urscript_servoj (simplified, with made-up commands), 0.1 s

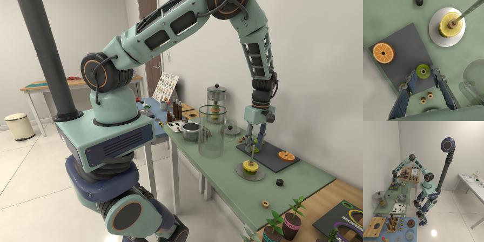R joints 63 58 39 95 -49 45 -61, 465 -303 813, 1 0 -100, -87 50 -1, 42. Torso joints 377. Base. Camera -177 -501 1205, 65 64 -40, 69 -72 -3
servoj([1.0934, 1.0095, 0.6877, 1.6599, -0.8569, 0.7855, -1.0572])
rq_move(178)
set_torso([0.377])
set_base([0.000, 0.000, 0.0000])

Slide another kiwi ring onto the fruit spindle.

servoj([1.1037, 0.9946, 0.6948, 1.6703, -0.8500, 0.7908, -1.0629])
rq_move(179)
